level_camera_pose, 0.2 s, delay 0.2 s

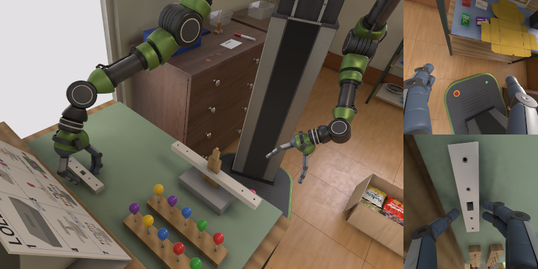R -277 639 529, 21 97 -16, 62 0 78, 41, tips 0 -29 145, 12 28 146, -12 28 146. L 402 750 721, -44 84 -32, -76 -16 63, 126, tips 0 75 145, 12 -74 147, -12 -74 147. Base. Camera 1455, 7 65 76, 99 -10 0
R431660382521597484562500578041t500500500i500500500m500500500 L601687430456584468424484563126t500500500i500500500m500500500 B500500500

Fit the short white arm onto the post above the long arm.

R431660382520597484562500578027t500507500i500493500m500494500 L601687430455583468424484563126
